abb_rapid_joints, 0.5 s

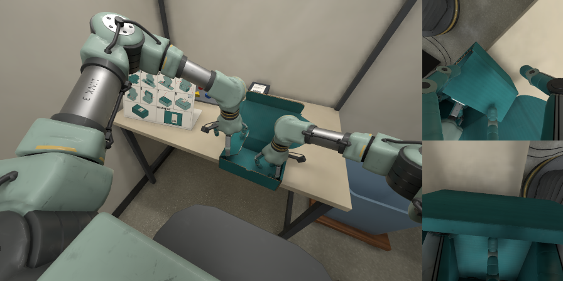R joints 84 11 -106 78 110 -83 -62, 542 -21 16, 4 3 -100, -89 45 -2, 42, tips 0 -28 145, 27 16 143, -24 14 145. L joints 111 29 -126 104 112 -69 -14, 525 157 125, 16 0 -99, 23 97 4, 103, tips 0 57 147, 54 -34 146, -50 -29 147. Torso joints 336. Base. Camera 94 34 592, 62 29 -73, 42 -91 0
T_ROB_R: MoveAbsJ [84.5,11.2,-105.8,77.5,110.5,-83.1,-61.7], vmax, fine, tool0;
T_ROB_R: g_MoveTo 42.3;
T_ROB_R: Set_thumb [0.0,-28.1,145.4];
T_ROB_R: Set_index [27.5,15.9,143.5];
T_ROB_R: Set_middle [-23.7,14.1,145.1];
T_ROB_L: MoveAbsJ [110.9,28.9,-125.7,103.7,112.4,-68.9,-13.6], vmax, fine, tool0;
T_ROB_L: g_MoveTo 103.5;
T_ROB_L: Set_thumb [0.0,57.5,146.8];
T_ROB_L: Set_index [54.3,-34.2,146.0];
T_ROB_L: Set_middle [-50.0,-28.5,146.6];
Set_torso [336.4];
Set_base [0.0,0.0,0.0];

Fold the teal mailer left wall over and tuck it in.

T_ROB_R: MoveAbsJ [82.8,11.7,-105.7,77.0,108.4,-81.4,-63.2], vmax, fine, tool0;
T_ROB_R: g_MoveTo 45.7;
T_ROB_R: Set_thumb [0.0,-30.2,146.4];
T_ROB_R: Set_index [27.5,15.8,146.5];
T_ROB_R: Set_middle [-25.7,15.0,146.1];
T_ROB_L: MoveAbsJ [106.5,36.0,-126.3,123.8,78.7,-65.5,5.3], vmax, fine, tool0;
T_ROB_L: g_MoveTo 100.3;
T_ROB_L: Set_thumb [0.0,57.7,146.8];
T_ROB_L: Set_index [50.6,-28.7,146.9];
T_ROB_L: Set_middle [-50.3,-28.7,146.6];
Set_torso [334.9];
